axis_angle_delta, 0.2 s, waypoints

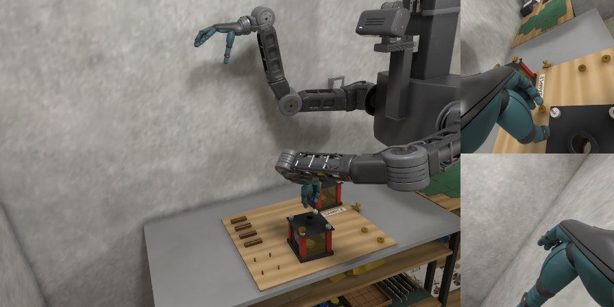R 666 -286 709, 59 -6 -80, 80 -7 59, 96, tips 15 -12 123, 21 106 124, 4 106 125, -13 107 122. L 433 -24 168, 1 0 -100, 90 44 1, 36, tips 15 -22 124, 24 -72 125, 6 -73 125, -10 -40 66. Base. Camera 970 881 830, -25 -88 -39, -94 31 -10

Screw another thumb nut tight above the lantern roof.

right position: 0.0 0.0 0.0
left position: -1.3 -1.5 -0.4; rotation: -0.02 0.01 1.00 9.3; gripper: 3.6; thumb: 0.0 0.0 0.0; index: 0.0 0.0 0.0; middle: 0.0 0.0 0.0; ring: 0.0 0.0 0.0
base: 0.0 0.0 0.0
